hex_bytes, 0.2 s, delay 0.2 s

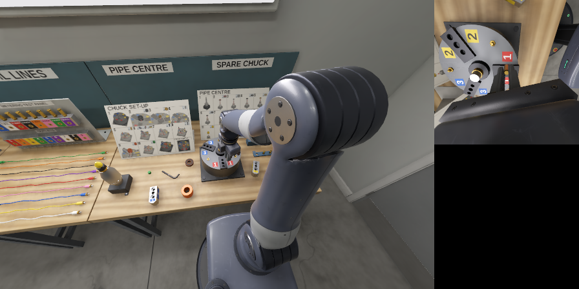R 50 555 388, 1 100 0, 42 0 -91, 11. Base. Head -5 50. Camera 699, 0 77 64, 100 0 0

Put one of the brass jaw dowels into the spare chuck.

7F980180B800800800FFF800800800800800
